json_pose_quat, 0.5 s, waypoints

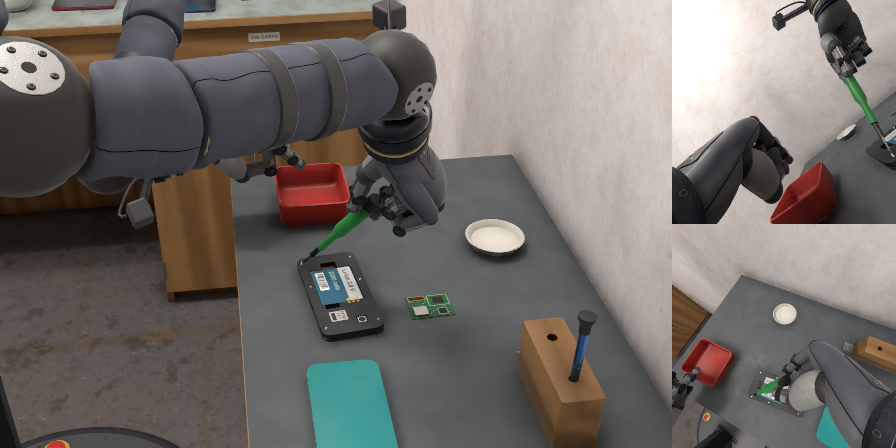R 487 -100 997, -55 32 -77, 83 27 -48, 3, tips 16 35 125, 16 60 126, 7 45 62, -10 43 56, -22 42 51. L 394 51 963, 78 31 -54, -55 -5 -83, 0, tips 21 -44 80, 18 -46 124, 6 -43 74, -10 -40 66, -22 -39 59. Base. Camera 509 -868 1489, -6 83 -56, 100 7 -1
{"right": {"position": [0.487, -0.100, 0.997], "rotation": [0.332, -0.603, -0.724, 0.057], "gripper": 0.003, "thumb": [0.016, 0.035, 0.125], "index": [0.016, 0.060, 0.126], "middle": [0.007, 0.045, 0.062], "ring": [-0.010, 0.043, 0.056], "little": [-0.022, 0.042, 0.051]}, "left": {"position": [0.394, 0.051, 0.963], "rotation": [0.418, -0.684, 0.548, -0.239], "gripper": 0.000, "thumb": [0.021, -0.044, 0.080], "index": [0.018, -0.046, 0.124], "middle": [0.006, -0.043, 0.074], "ring": [-0.010, -0.040, 0.066], "little": [-0.022, -0.039, 0.059]}, "base": [0.000, 0.000, 0.000]}

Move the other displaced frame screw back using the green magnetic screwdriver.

{"right": {"position": [0.487, -0.100, 1.000], "gripper": 0.000, "thumb": [0.016, 0.045, 0.122], "index": [0.017, 0.049, 0.121], "ring": [-0.011, 0.043, 0.056]}, "left": {"index": [0.017, -0.048, 0.125]}}
